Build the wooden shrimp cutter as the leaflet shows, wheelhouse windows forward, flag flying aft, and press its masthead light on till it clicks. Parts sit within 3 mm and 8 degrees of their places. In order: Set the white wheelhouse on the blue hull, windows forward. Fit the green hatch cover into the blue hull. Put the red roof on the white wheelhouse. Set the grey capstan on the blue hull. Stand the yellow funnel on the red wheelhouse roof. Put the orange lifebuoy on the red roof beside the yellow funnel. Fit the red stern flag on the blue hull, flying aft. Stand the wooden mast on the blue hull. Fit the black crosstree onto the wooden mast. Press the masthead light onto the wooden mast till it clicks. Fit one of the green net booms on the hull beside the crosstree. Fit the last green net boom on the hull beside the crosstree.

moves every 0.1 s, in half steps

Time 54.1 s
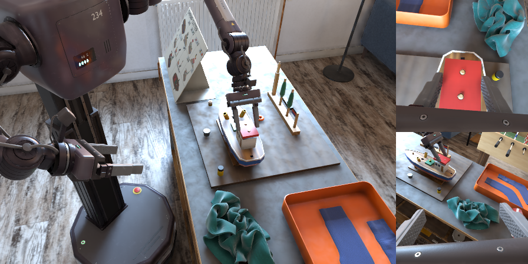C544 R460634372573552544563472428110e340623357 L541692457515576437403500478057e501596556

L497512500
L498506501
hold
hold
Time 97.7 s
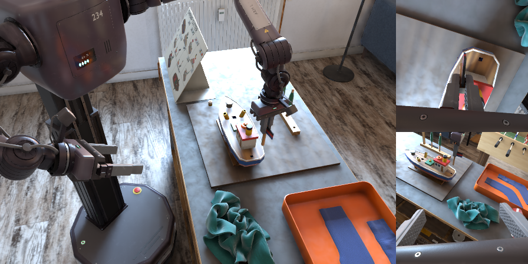C544 R460634372573552544563472428110e340623357 L552685446500600500408500461007e523583506

L456508475500528500500
L465514481500520500500
L475518488498514501500
L487522495498508501500
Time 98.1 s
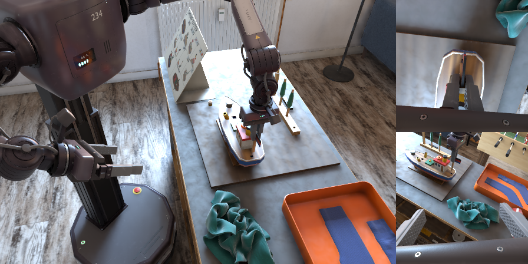C544 R460634372573552544563472428110e340623357 L545688441500600500403500476007e523584504

L493522500
L497514502
hold
hold
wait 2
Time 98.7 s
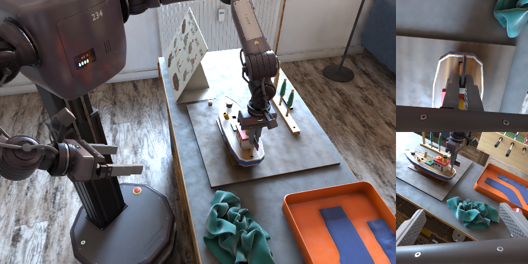C544 R460634372573552544563472428110e340623357 L544691441500600500403500478007e523585503

L501500502
L504500502
hold
L500498503
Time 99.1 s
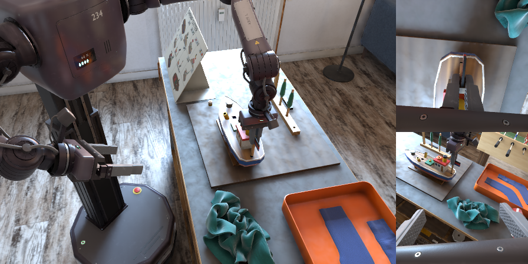C544 R460634372573552544563472428110e340623357 L545691441500600500403500478007e523586503

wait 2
L500502503
L498506504
L498508504
L498510504
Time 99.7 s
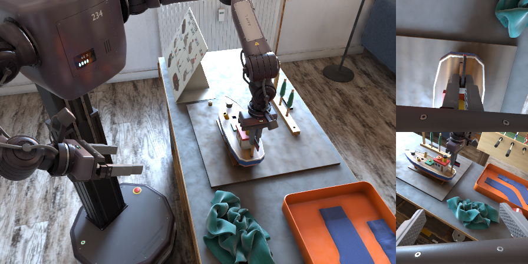C544 R460634372573552544563472428110e340623357 L545692441500600500403500478007e523586503

L498516501
L498524501
L500522503
L500512503
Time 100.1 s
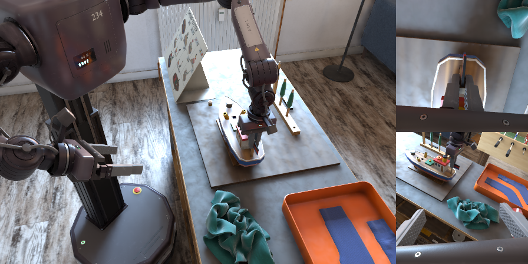C544 R460634372573552544563472428110e340623357 L545697441500600500403500478007e523588501

L497506502
hold
hold
hold
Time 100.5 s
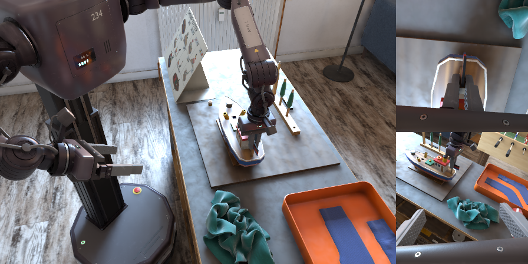C544 R460634372573552544563472428110e340623357 L545697441500600500403500478007e523589501

L500500503498500501519
hold
hold
hold
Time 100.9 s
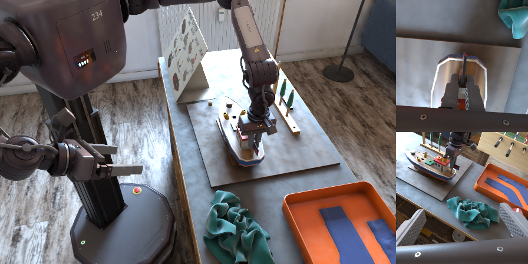C544 R460634372573552544563472428110e340623357 L545698441500600499403500478017e523589502

hold
hold
hold
hold
L498482501
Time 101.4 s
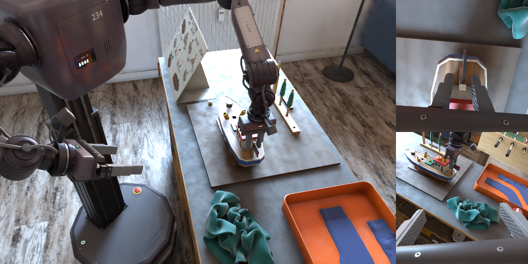C544 R460634372573552544563472428110e340623357 L545697441500600499403499478026e523589502

L498464501
L498450501
L497440502
L498436504
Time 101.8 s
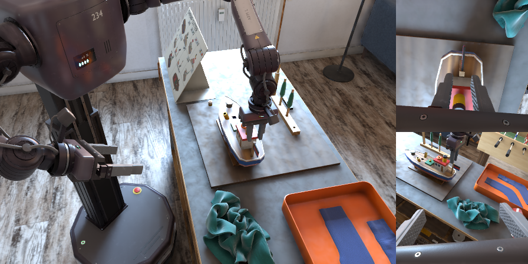C544 R460634372573552544563472428110e340623357 L544686441500600499403500478026e523584505

L500440503
L498454501
L498470501
L500486503
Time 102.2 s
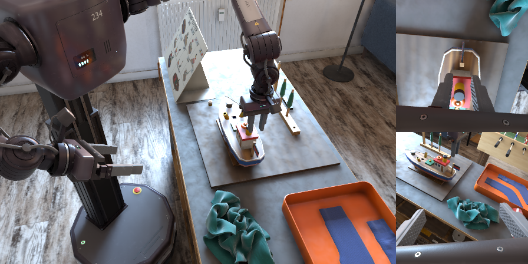C544 R460634372573552544563472428110e340623357 L545677441500600499403500478026e522580507

hold
hold
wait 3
L497500502
hold
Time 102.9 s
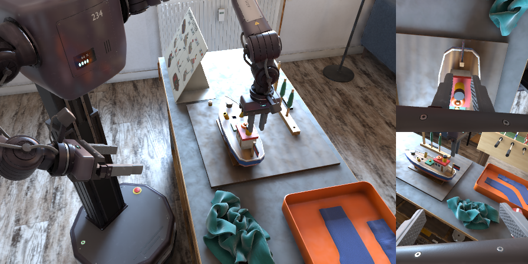C544 R460634372573552544563472428110e340623357 L544677441500600499403499478026e522580507

hold
hold
B498502500
B491508500
B481517500
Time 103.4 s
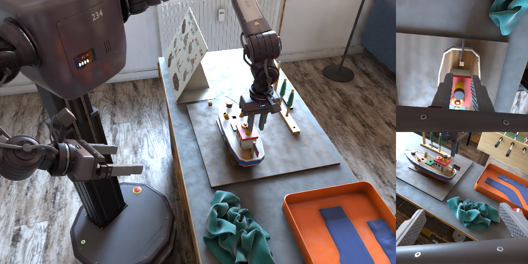C544 R460635373573552545563473428110e339623359 L544678442500600500403499478026e522580509

B471525500
B463532500
B457537501
B455540501
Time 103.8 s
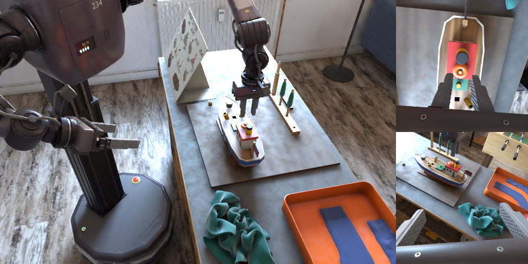C544 R455634394573552544563472428110e335623379 L539677463500600499403500477026e517580530

B454541500
B455540500
B459537500
B465532500
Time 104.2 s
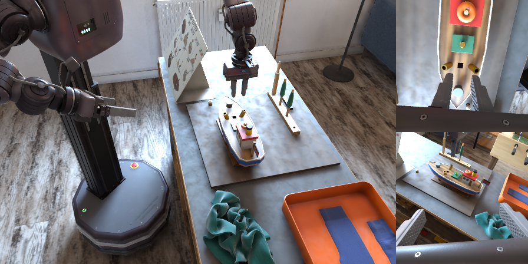C544 R449634420573552544563472428110e329623404 L534677489500600499403499477026e511580554

B472525500
B480517500
B490508500
hold
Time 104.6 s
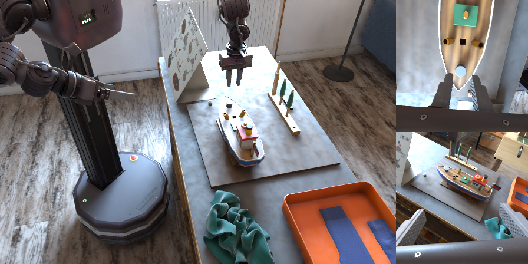C544 R446634433573552544563472428110e326622416 L531677502500600499403499477026e508580566

hold
hold
hold
hold
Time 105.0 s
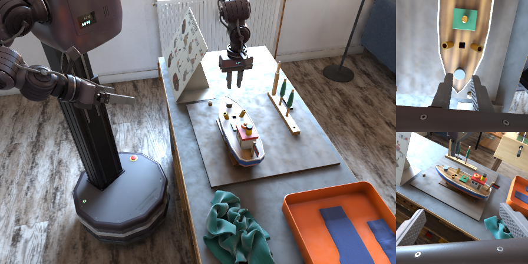C544 R447635430573552545563473428110e326623416 L531678500500600500403500478026e509580566

hold
hold
hold
hold
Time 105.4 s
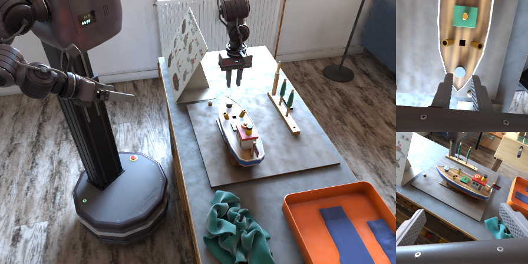C544 R446634432573552544563472428110e326623416 L531677501500600499403499477026e508580566

L500500503500498500506
L505502511496492498500
L513506518493484497500
L520512525489476498500
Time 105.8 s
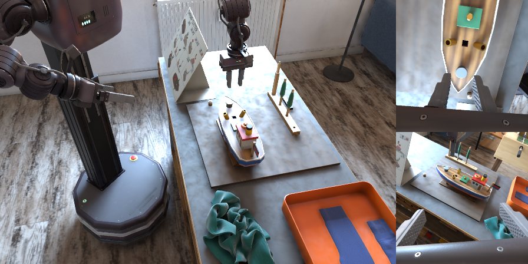C544 R446634431573552544563472428110e326623416 L532678502501600497404500471032e508581569

L528516529487470495500
L532518531485468493500
L530518533487468495500
L530516533488468494500
